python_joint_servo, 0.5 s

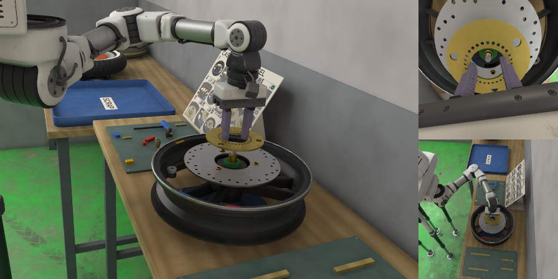R joints -53 98 81 118 78 94 24, 660 -48 187, 0 0 -100, -100 -1 0, 40. Torso joints 648. Base. Camera 249 -801 541, 38 83 -40, 92 -38 8
arm.servo_j([-0.929, 1.713, 1.410, 2.056, 1.369, 1.646, 0.414])
arm.gripper.move(0.040)
torso.move(0.648)
base.move(0.000, 0.000, 0.000)

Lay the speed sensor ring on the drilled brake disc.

arm.servo_j([-0.931, 1.674, 1.479, 2.076, 1.435, 1.602, 0.407])
arm.gripper.move(0.049)
